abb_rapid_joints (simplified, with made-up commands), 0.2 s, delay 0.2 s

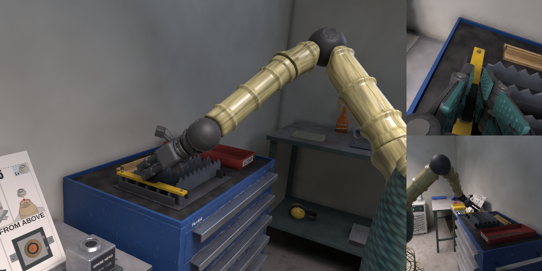R joints 142 35 37 124 55 54 107, 778 -181 1040, 79 -10 -61, -12 -99 0, 13. Torso joints 552. Base. Camera 263 624 1398, 38 -89 -25, -91 -41 7
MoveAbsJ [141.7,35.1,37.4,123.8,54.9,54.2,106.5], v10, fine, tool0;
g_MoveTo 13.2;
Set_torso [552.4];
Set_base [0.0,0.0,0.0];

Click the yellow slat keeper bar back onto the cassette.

MoveAbsJ [139.8,34.9,37.2,123.3,53.1,54.1,107.7], v40, fine, tool0;
g_MoveTo 0.0;
